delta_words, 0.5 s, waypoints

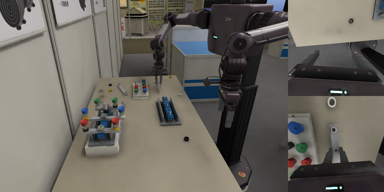R 99 555 1371, 0 100 0, 99 0 12, 22. L 312 418 670, 0 100 0, 13 0 99, 110. Base. Camera 609, -1 44 90, 100 2 0

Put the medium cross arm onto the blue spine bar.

R right 12 up 40 near 164 ccw 33 close 21 L left 1 down 1 near 1 tipaway 0 B500500500
